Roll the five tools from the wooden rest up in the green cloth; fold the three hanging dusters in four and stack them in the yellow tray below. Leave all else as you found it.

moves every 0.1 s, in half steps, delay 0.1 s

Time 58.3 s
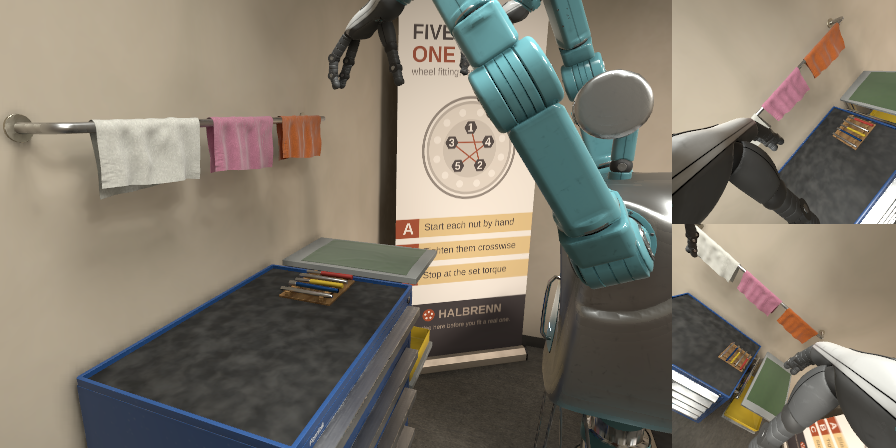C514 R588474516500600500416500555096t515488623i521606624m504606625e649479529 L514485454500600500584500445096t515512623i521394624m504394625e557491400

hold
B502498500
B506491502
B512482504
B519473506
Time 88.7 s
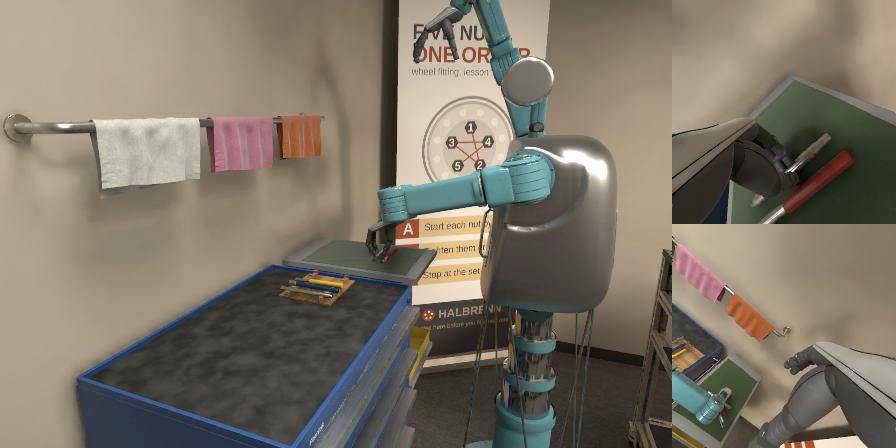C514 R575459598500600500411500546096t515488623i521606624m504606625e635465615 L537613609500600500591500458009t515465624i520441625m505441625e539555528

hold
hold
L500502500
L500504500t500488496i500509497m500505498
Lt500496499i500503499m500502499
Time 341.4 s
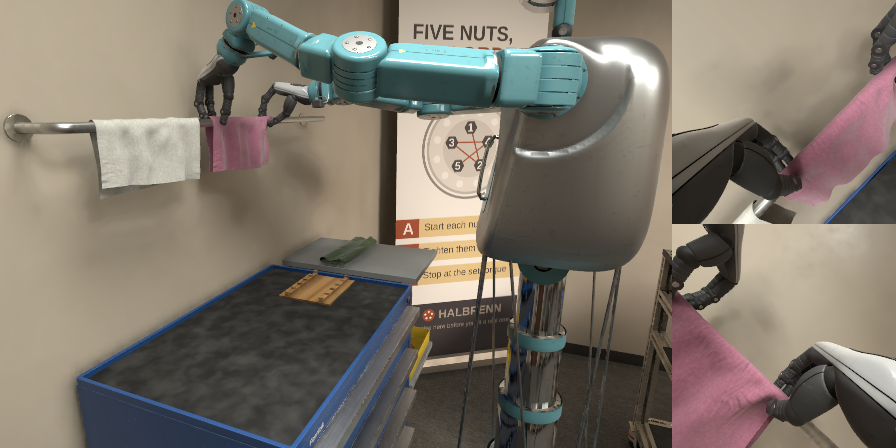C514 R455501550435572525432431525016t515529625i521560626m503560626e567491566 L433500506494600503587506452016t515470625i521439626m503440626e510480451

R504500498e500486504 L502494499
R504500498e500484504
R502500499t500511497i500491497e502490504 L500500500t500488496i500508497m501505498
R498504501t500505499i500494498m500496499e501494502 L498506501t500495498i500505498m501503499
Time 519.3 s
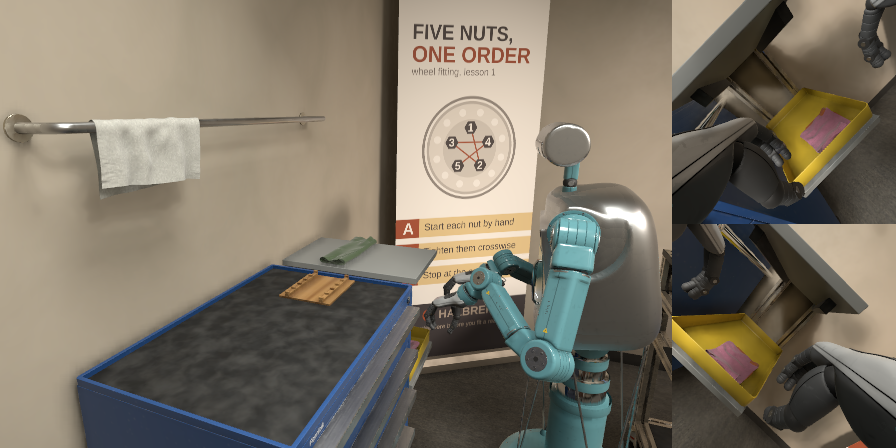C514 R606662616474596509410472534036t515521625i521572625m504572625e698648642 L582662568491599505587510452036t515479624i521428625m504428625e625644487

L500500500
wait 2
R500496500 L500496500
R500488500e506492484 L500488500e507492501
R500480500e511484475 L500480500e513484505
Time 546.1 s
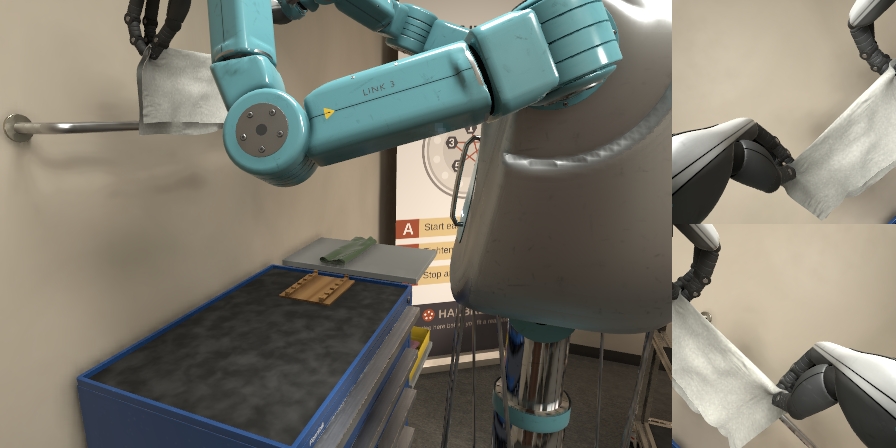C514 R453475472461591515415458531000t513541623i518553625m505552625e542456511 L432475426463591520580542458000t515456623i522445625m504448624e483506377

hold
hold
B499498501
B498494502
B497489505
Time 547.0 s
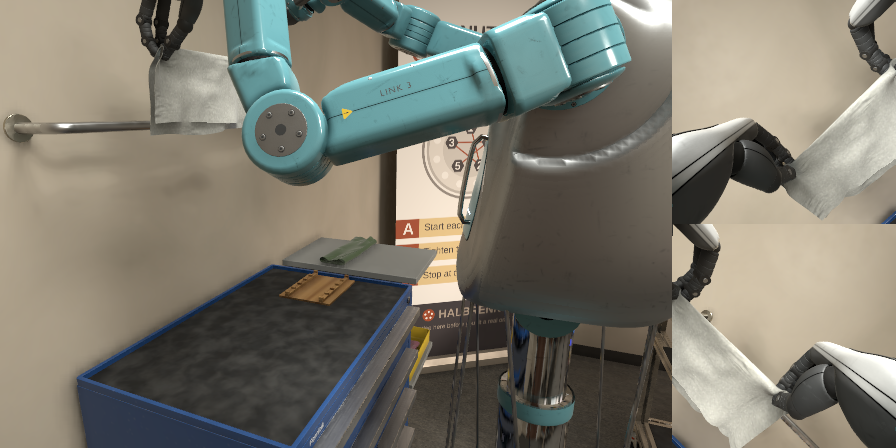C514 R457475475460591514414458529000t513541623i518553625m505552625e546456517 L438475428463591519581542460000t515456623i522445625m504448624e491506381

B489465516
B488460518
B487456519
B486452521
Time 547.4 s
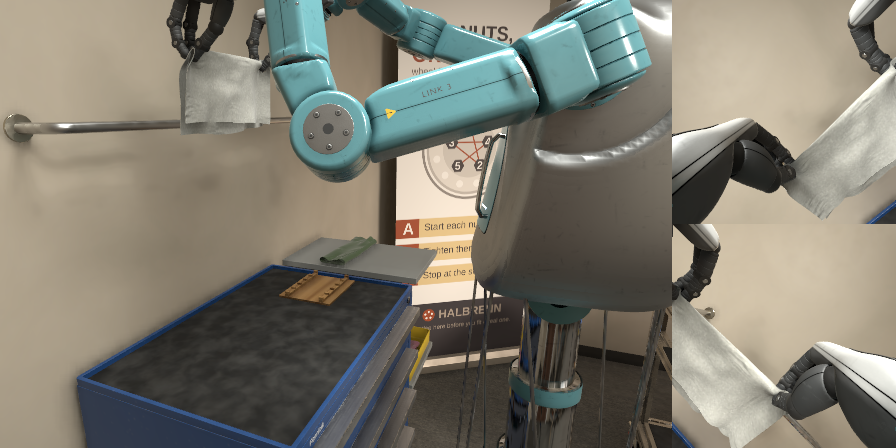C514 R466475481460591512413458525000t513541623i518553625m505553625e553456528 L449475433462591518583542464000t515456623i522445625m504448624e505506390

B484449523
B483445525
B483442526
B483439527
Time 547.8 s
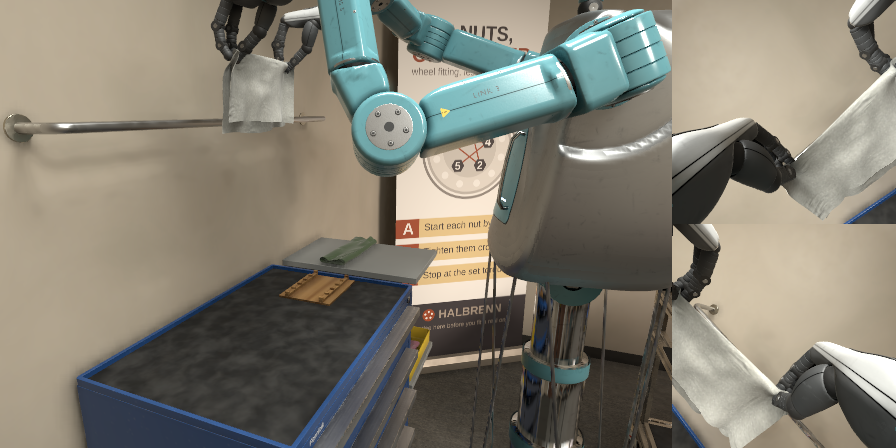C514 R478475491459591509411458518000t513541623i518553625m505553625e561456545 L464475442460591515586542470000t515456623i522445625m504448624e524506403

B482437528
B481435529
B480433530
B479431530
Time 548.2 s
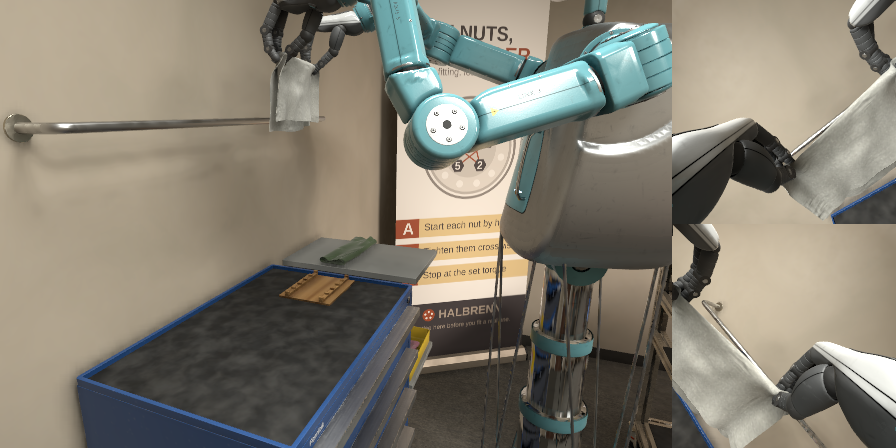C514 R491475504458591505410458511000t513541623i518553625m505553625e569456565 L481475454459591511588542478000t515456623i522445625m504448624e545506421

B479430531
B480429531
B480429531
B480429531
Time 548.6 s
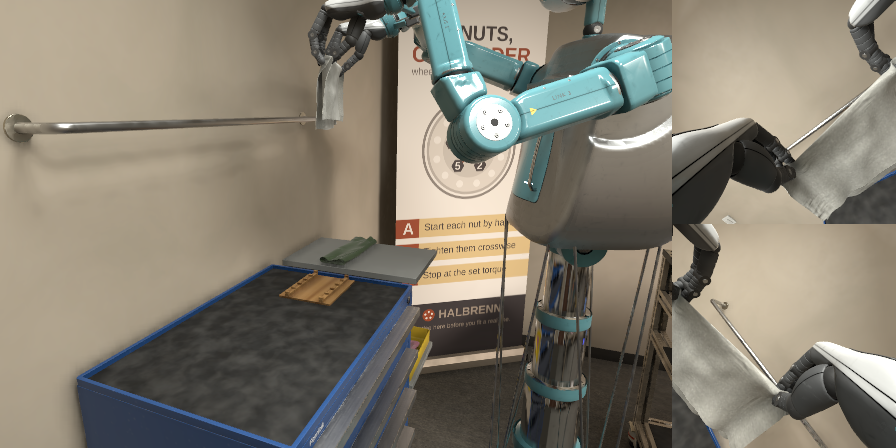C514 R504475519458591501409458502000t513541623i518553625m505553625e577455588 L500475469458591507589542486000t515456623i522445625m504448624e566506442

B479430531
B479431531
B480432530
B481433530
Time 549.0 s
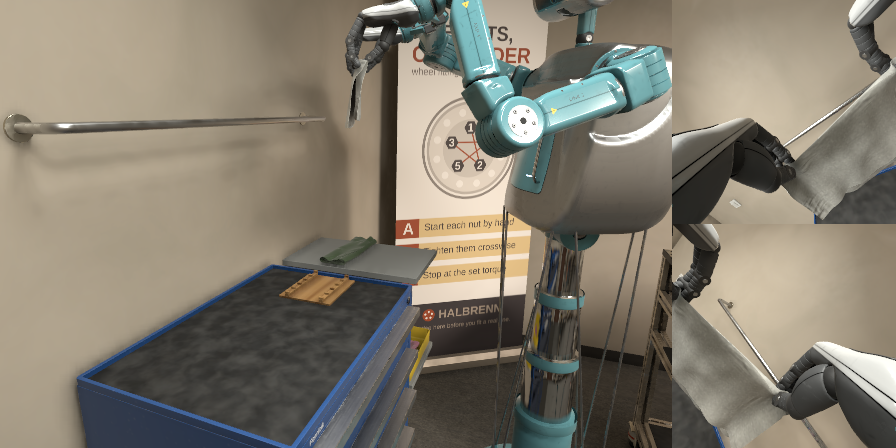C514 R516475536458591497410458493000t513541623i518553625m505553625e581456611 L516475485458591503590542495000t515456623i522445625m504448624e585506464

B481435529
B482438528
B483441526
B483443525
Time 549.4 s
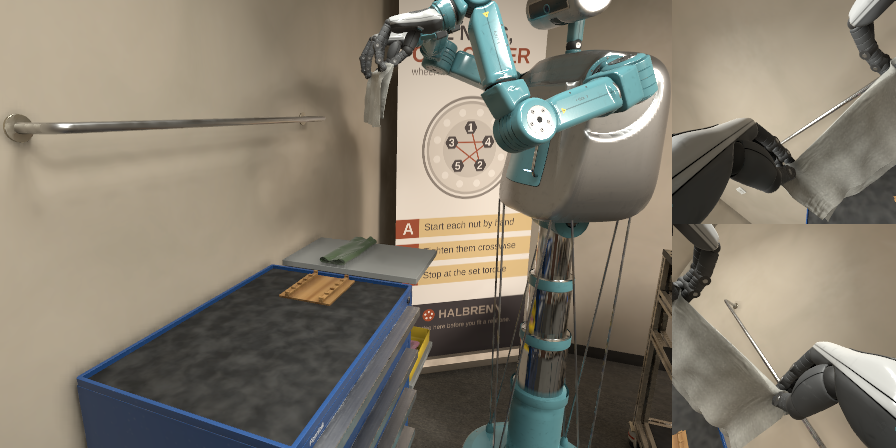C514 R525475552458591494410458486000t513541623i518553625m505553625e584456632 L530475502458591499591542502000t515456623i522445625m504448624e599506486

B484446524
B485450522
B486454520
B487458519
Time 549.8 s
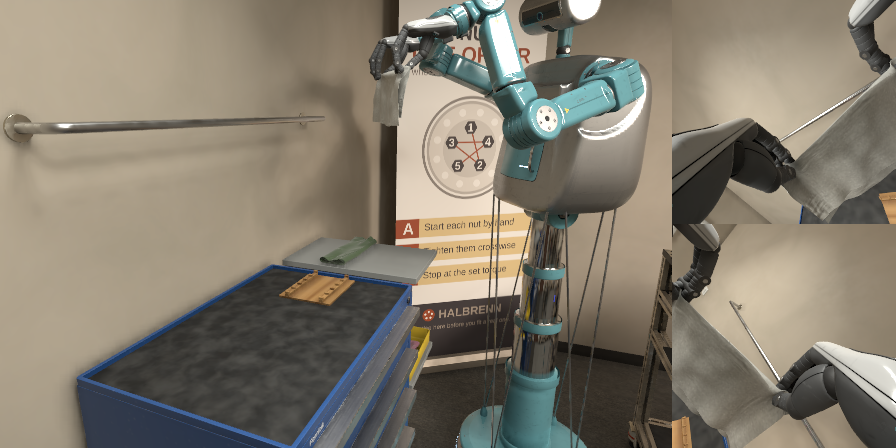C514 R532475566459591491412458479000t513541623i518553625m505553625e584456649 L540475516458591496590542509000t515456623i522445625m504448624e610506505

B488462517
B490467515
B491472513
B493476510
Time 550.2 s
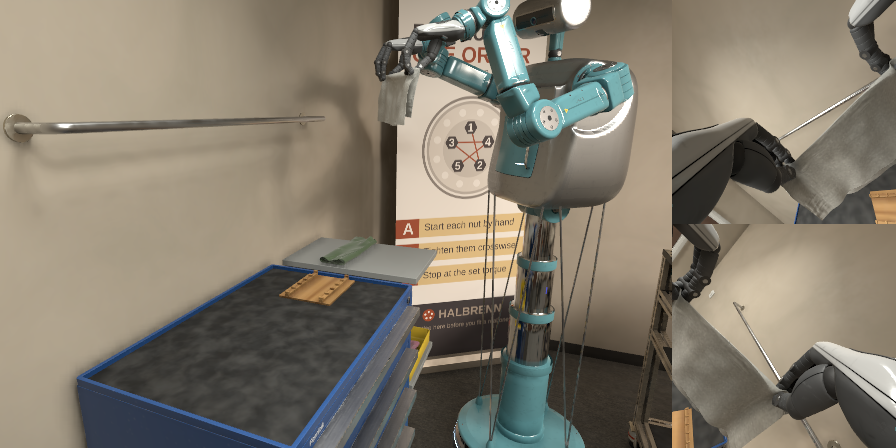C514 R536475576459591489413458475000t513541623i518553625m505553625e584456660 L546475526458591494590542513000t515456623i522445625m504448624e617506517

B494481508
B496486506
B497492504
hold
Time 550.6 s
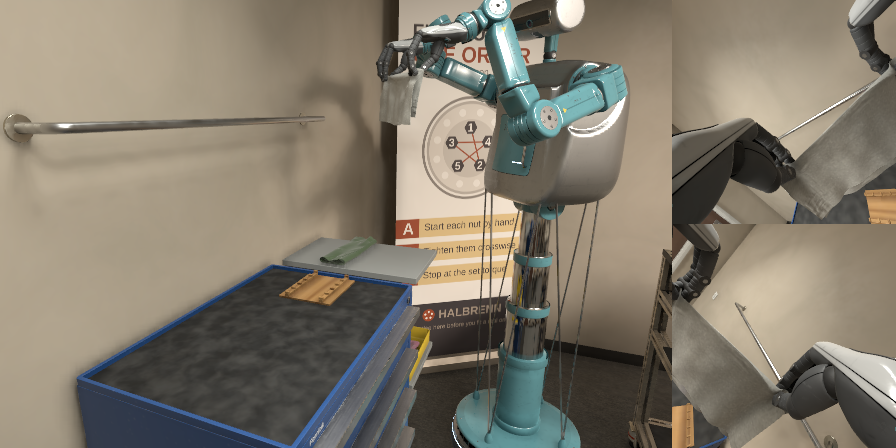C514 R537475581460591488413458473000t513541623i518553625m505553625e584456665 L549475531458591493589542515000t515456623i522445625m504448624e619506523

hold
hold
hold
hold
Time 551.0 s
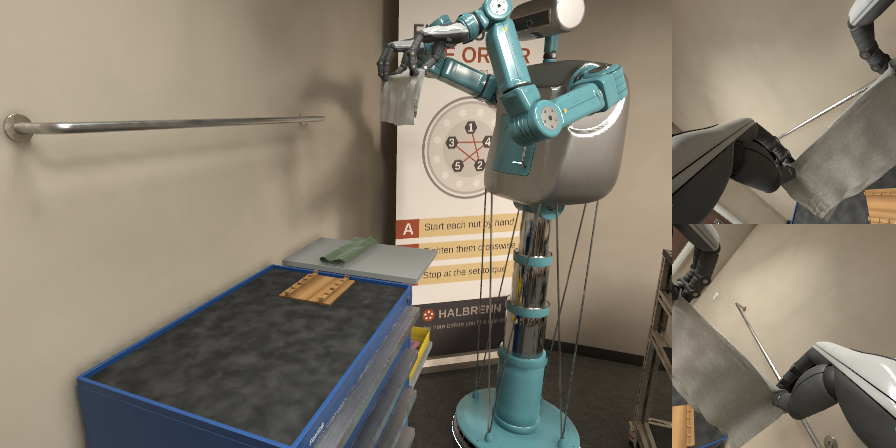C514 R537475580460591488413458473000t513541623i518553625m505553625e584456665 L549475531458591493589542516000t515456623i522445625m504448624e619506523

hold
hold
hold
hold
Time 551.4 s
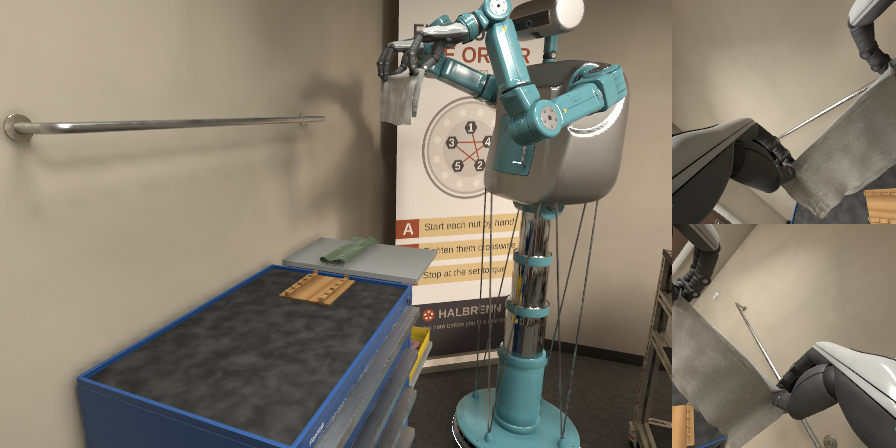C514 R537475580460591488413458473000t513541623i518553625m505553625e584456665 L549475531458591493589542516000t515456623i522445625m504448624e619506523

hold
hold
R500504500e497512499 L500504500
R500514500e491540495 L500514500e500514500
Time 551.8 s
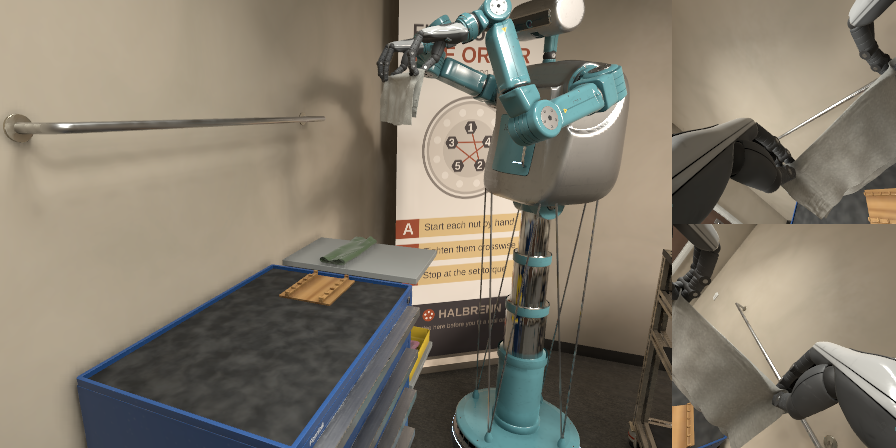C514 R537475580460591488413458473000t513541623i518553625m505553625e584456665 L549475531458591493589542516000t515456623i522445625m504448624e619506523

R499528498e487568491 L500528500e499526498
R497542499e486584489 L499540498e499540498
R498552501e488590488 L499552498e501550497
R500558500e489590490 L498558501e504556498
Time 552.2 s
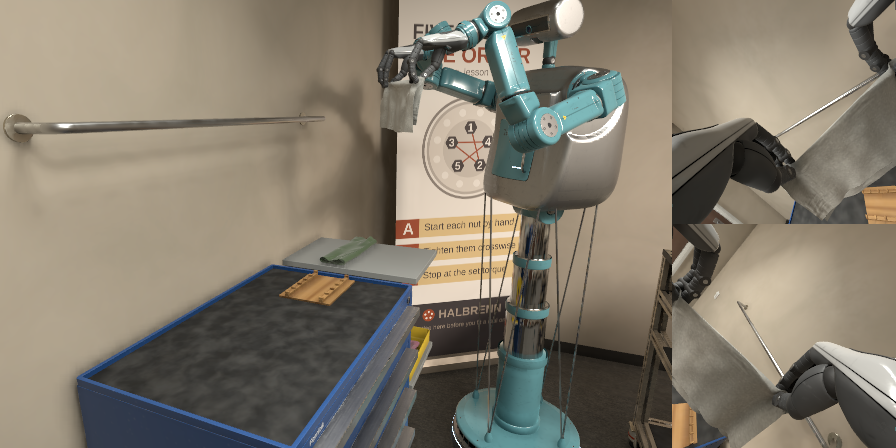C514 R537482580460591488413458473000t513541623i518553625m505553625e581473663 L549482531458591493589542516000t515456623i522445625m504448624e619514523

R500548500e493574490 L500548500e501546497
R500540500e496564491 L500540500e497540499
R500540500e496562491 L500540500e497540499
R500542500e496562491 L500542500e497542499
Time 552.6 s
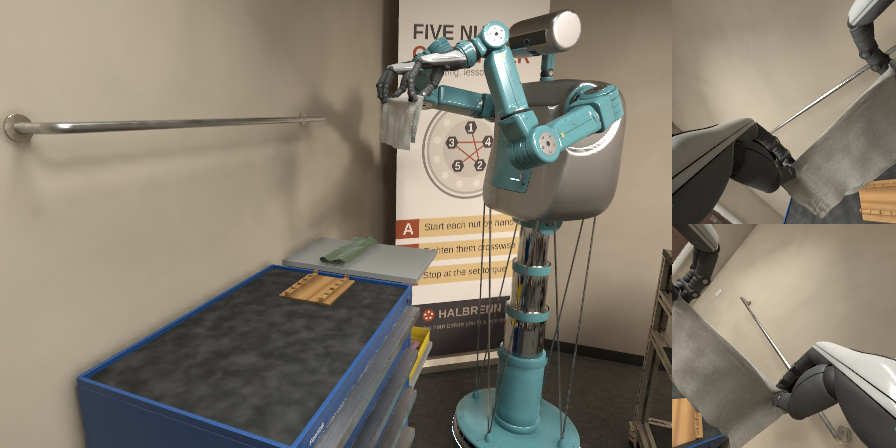C514 R537492580460591488413458473000t513541623i518553625m505553625e580488661 L549492531458591493589542516000t515456623i522445625m504448624e619524522

R500542500e496564491 L499542498e497542497
R500546500e497570488 L500544500e497544497
R500542500e496570486 L500544500e497544497
R500542500e497570484 L500542500e495542498
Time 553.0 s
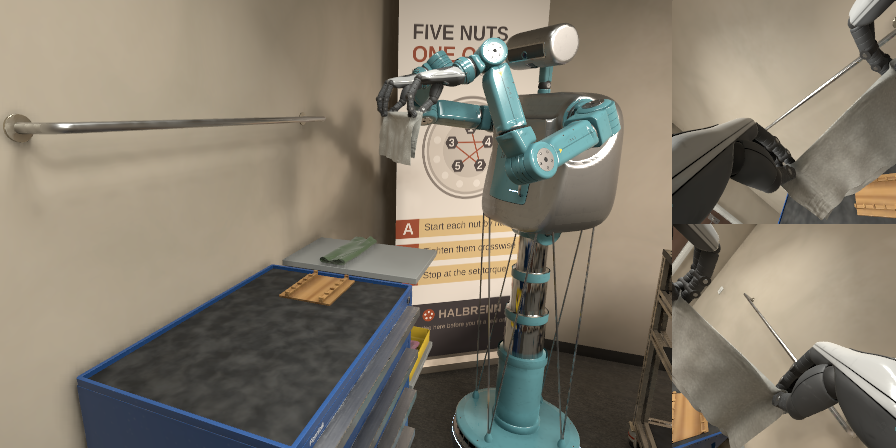C514 R537502580460591488413458473000t513541623i518553625m505553625e579502659 L549502531458591493589542516000t515456623i522445625m504448624e619534522

R500534500e498566481 L502534499e493536499
R500522500e502556479 L502520499e493524499
Re502534486
R503500501
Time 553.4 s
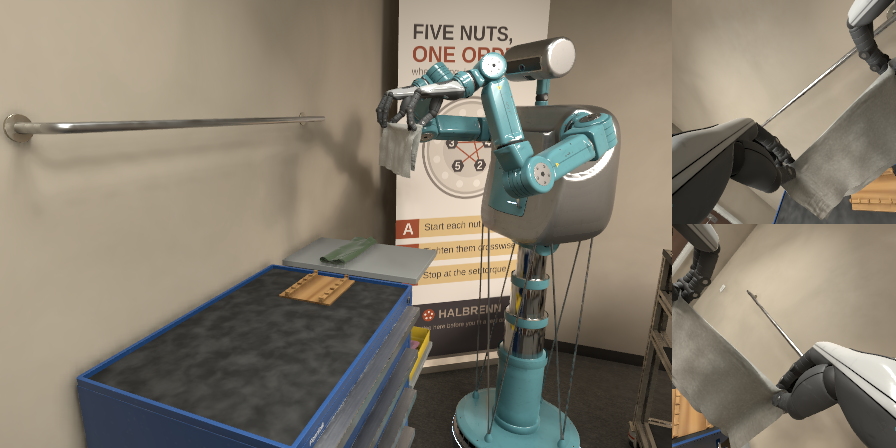C514 R537507580460591488413458473000t513541623i518553625m505553625e579513655 L549507531458591493589542516000t515456623i522445625m504448624e617539522

hold
hold
hold
hold
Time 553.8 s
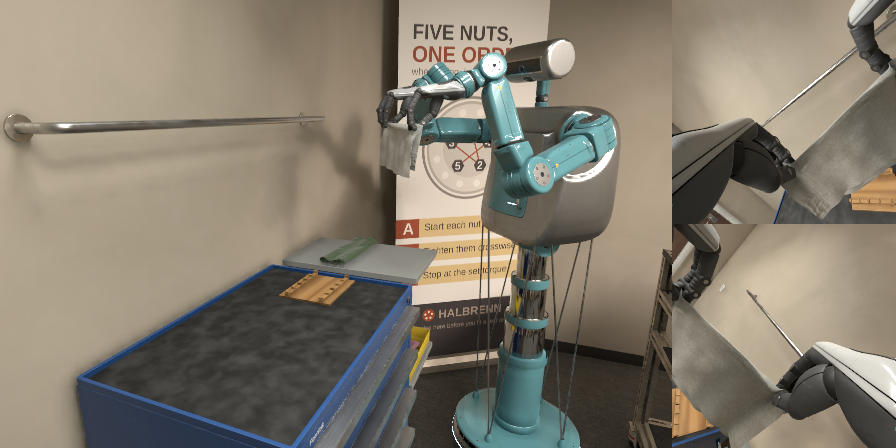C514 R537507580460591488413458473000t513541623i518553625m505553625e579513655 L549507531458591493589542516000t515456623i522445625m504448624e617539522

R498506505500502500500 L497506503500502500500
R499510512500504500500e496502515 L495510509
R500518520500506500500e493496523 L489516518500506500500
R499522527500508500500e491492533 L484524527500508500500
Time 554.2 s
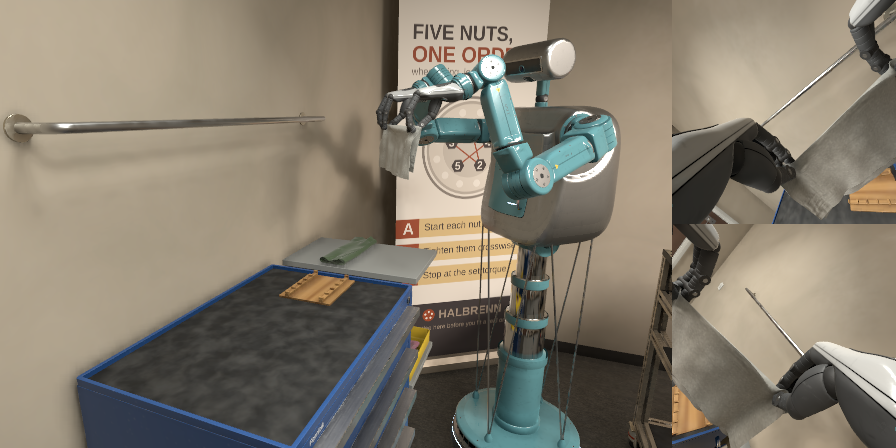C514 R537509582459591489413458475000t513541623i518553625m505553625e578513657 L548509533458591494590542514000t515456623i522445625m504448624e617540523

R499532538500512500500e489494544 L479532536500512500500
R498538545500514500500e490494546 L475538542500514500500
R499544551500516500500e491498552 L471544548500518500500
R499550555499518498500e493502547 L467550552500518500500
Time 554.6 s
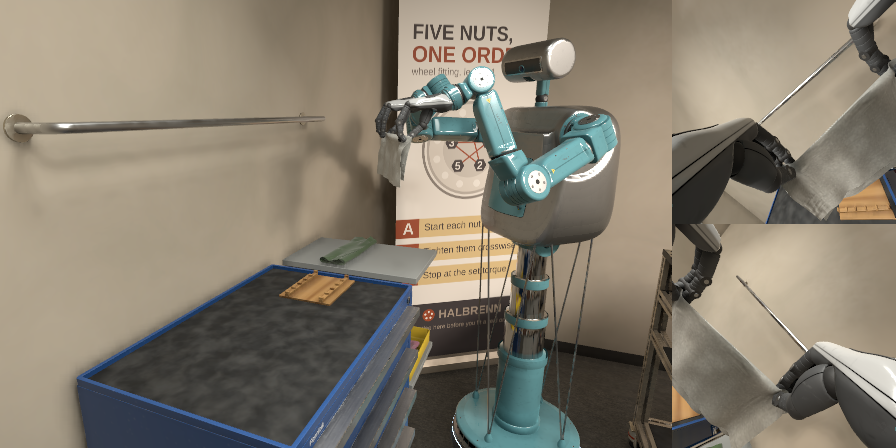C514 R537517592458590493411457484000t513541623i518553625m505553625e576512667 L543517542458591499591542504000t515456623i522445625m504448624e618545526

R498552558499518498500e495512542 L466552555498518501500
R497550556500518500500e496522539 L466550557500518500500
R497550556502518499500e498528534 L466550557500520500500
R499550555502518499500e500528533 L466550557500520500500
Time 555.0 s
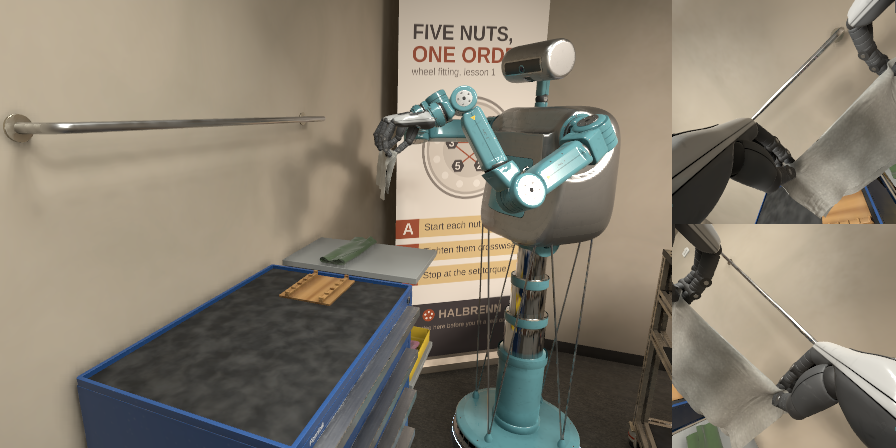C514 R537528604457590498410457496000t513541623i518553625m505553625e575517676 L535528554458591504590542491000t515456623i522445625m504448624e618551532

R498550554500518500500e501526532 L466550557501518502500e505512506
R498552554500518500500 L468552556501518502500e504508500
R498550554499518498500 L467550554500518500500e501506506
R497548552501518497500 L466548557500518500500e496500506
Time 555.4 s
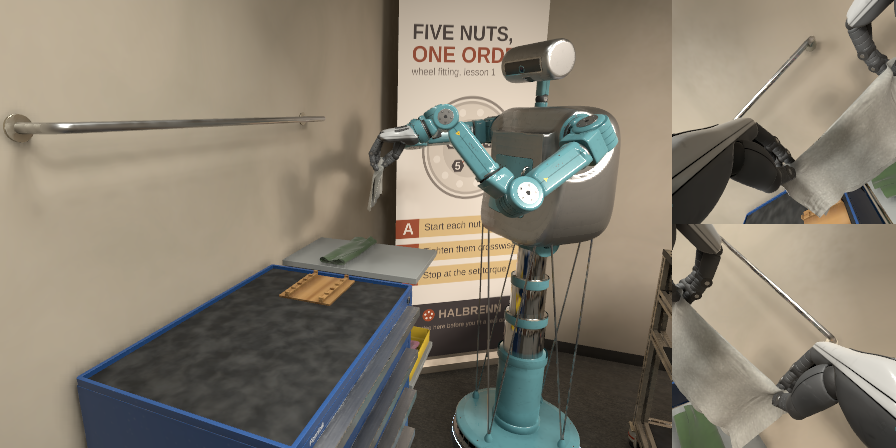C514 R536538616458591503410457508000t513541623i518553625m505553625e576523683 L529539566459591509588542479000t515456623i522445625m504448624e618553534

R497550552502520499500 L467548559500518500500e495496504
R497548552500520500500 L468548556501518502500e494490501
R498548549500518500500 L469548558501518502500e491484500
R498548549502518499500 L468548556500516500500e489486509
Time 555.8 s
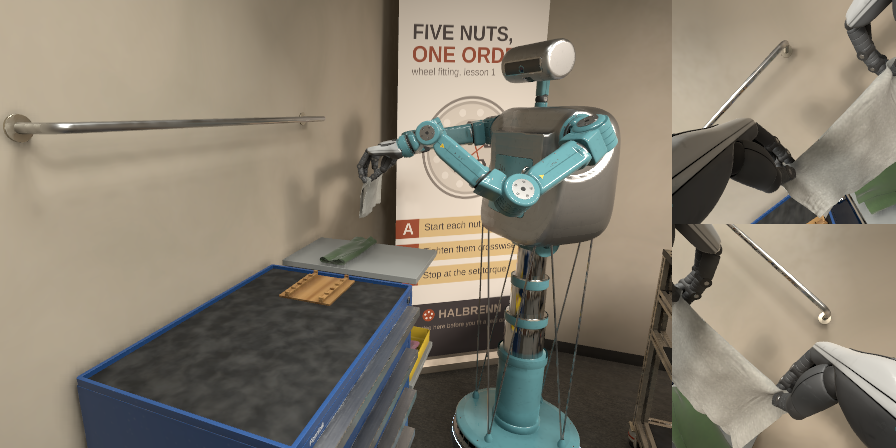C514 R536549627459591509412458520000t513541623i518553625m505553625e577528690 L522549579460591514585542468000t515456623i522445625m504448624e616551534

R496544546502516499500 L471544553502516499500
R497540541500514500500 L473540547503514501500
R498534534500512500500 L479532540501512502500
R499526527500510500500e505506515 L484524532500510500500
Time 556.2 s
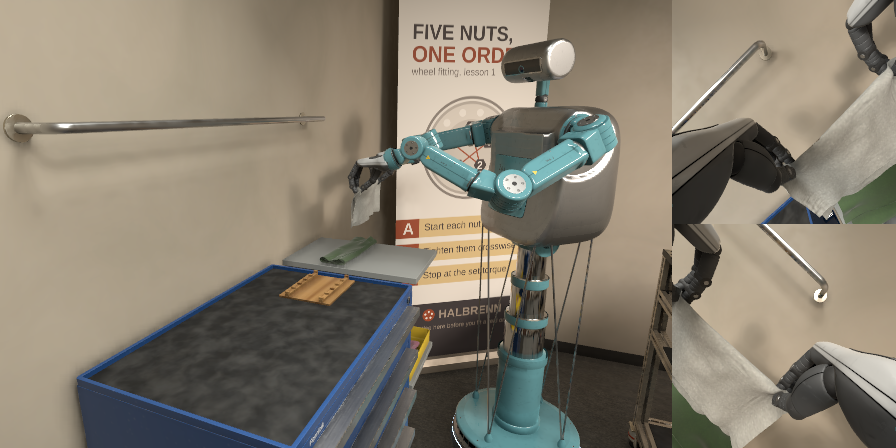C514 R535557636460591514414458529000t513541623i518553625m505553625e579533694 L516558590462591519581542460000t515456623i522445625m504448624e614550540

R499518518500506500500e502498510 L489516520500506500500
R500510509500504500500e501498506 L492512512500504500500
R500506504 L496508506
hold
